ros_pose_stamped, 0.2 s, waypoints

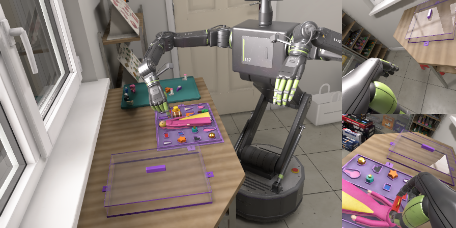R 560 -186 84, -22 23 -95, 73 68 0, 17, tips 15 25 124, 15 69 125, 6 45 63, -10 42 56, -22 42 51. L 454 288 241, 0 0 -100, -100 0 0, 96, tips 15 12 123, 21 -106 124, 4 -106 125, -13 -107 122, -28 -104 102. Base. Camera 1428 668 762, -62 -61 -49, -65 75 -11
right_pose: {position: {x: 0.5596, y: -0.1862, z: 0.0836}, orientation: {x: -0.393, y: -0.905, z: -0.062, w: 0.148}}
right_gripper: {position: 0.0167}
right_thumb: {thumb_x: 0.0151, thumb_y: 0.0252, thumb_z: 0.1242}
right_index: {index_x: 0.0147, index_y: 0.0691, index_z: 0.1250}
right_middle: {middle_x: 0.0063, middle_y: 0.0446, middle_z: 0.0632}
right_ring: {ring_x: -0.0098, ring_y: 0.0423, ring_z: 0.0561}
right_little: {little_x: -0.0221, little_y: 0.0418, little_z: 0.0510}
left_pose: {position: {x: 0.4544, y: 0.2882, z: 0.2408}, orientation: {x: 0.707, y: -0.707, z: -0.002, w: 0.000}}
left_gripper: {position: 0.0960}
left_thumb: {thumb_x: 0.0151, thumb_y: 0.0120, thumb_z: 0.1231}
left_index: {index_x: 0.0211, index_y: -0.1057, index_z: 0.1242}
left_middle: {middle_x: 0.0040, middle_y: -0.1062, middle_z: 0.1253}
left_ring: {ring_x: -0.0125, ring_y: -0.1069, ring_z: 0.1215}
left_little: {little_x: -0.0281, little_y: -0.1044, little_z: 0.1022}
base: {forward: 0.0000, left: 0.0000, turn_left: 0.000}

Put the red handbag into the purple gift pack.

right_pose: {position: {x: 0.6098, y: -0.1635, z: 0.0772}, orientation: {x: -0.381, y: -0.911, z: -0.059, w: 0.145}}
right_gripper: {position: 0.0013}
right_thumb: {thumb_x: 0.0159, thumb_y: 0.0368, thumb_z: 0.1216}
right_index: {index_x: 0.0163, index_y: 0.0578, index_z: 0.1224}
right_middle: {middle_x: 0.0063, middle_y: 0.0447, middle_z: 0.0632}
right_ring: {ring_x: -0.0099, ring_y: 0.0425, ring_z: 0.0560}
right_little: {little_x: -0.0214, little_y: 0.0410, little_z: 0.0515}
left_pose: {position: {x: 0.4546, y: 0.2886, z: 0.2410}, orientation: {x: 0.707, y: -0.707, z: -0.001, w: 0.000}}
base: {forward: 0.0000, left: 0.0003, turn_left: 0.000}
